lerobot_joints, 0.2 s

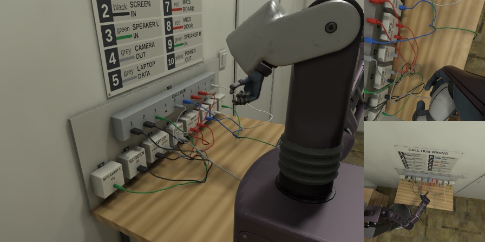R joints 25 129 -42 89 -23 69 -95, 342 -467 1136, 56 75 -36, -3 -42 -91, 13, tips 14 21 90, 14 58 91, 6 36 62, -8 34 56, -18 32 50. Torso joints 626. Base. Camera 20 311 1422, 51 -77 -40, -84 -53 -5
{"j1.pos": 25.4, "j2.pos": 129.1, "j3.pos": -41.9, "j4.pos": 89.2, "j5.pos": -22.8, "j6.pos": 69.5, "j7.pos": -95.4, "grip.pos": 16, "thumb_x.pos": 14.3, "thumb_y.pos": 21.1, "thumb_z.pos": 90.1, "index_x.pos": 14.2, "index_y.pos": 57.7, "index_z.pos": 91.0, "middle_x.pos": 5.5, "middle_y.pos": 36.2, "middle_z.pos": 61.9, "ring_x.pos": -8.3, "ring_y.pos": 33.7, "ring_z.pos": 55.8, "little_x.pos": -18.3, "little_y.pos": 32.4, "little_z.pos": 49.9, "t1.pos": 626.0, "forward.pos": 0.0, "left.pos": 0.0, "turn_left.pos": 0.0}

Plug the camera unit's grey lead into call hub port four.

{"j1.pos": 25.6, "j2.pos": 129.5, "j3.pos": -44.0, "j4.pos": 90.1, "j5.pos": -22.0, "j6.pos": 68.8, "j7.pos": -93.2, "grip.pos": 17, "thumb_x.pos": 14.6, "thumb_y.pos": 20.4, "thumb_z.pos": 90.1, "index_x.pos": 13.9, "index_y.pos": 58.0, "index_z.pos": 91.0, "middle_x.pos": 5.5, "middle_y.pos": 35.6, "middle_z.pos": 61.2, "ring_x.pos": -8.4, "ring_y.pos": 34.1, "ring_z.pos": 56.4, "little_x.pos": -18.1, "little_y.pos": 32.4, "little_z.pos": 49.9, "t1.pos": 626.0, "forward.pos": 0.0, "left.pos": -0.1, "turn_left.pos": 0.0}
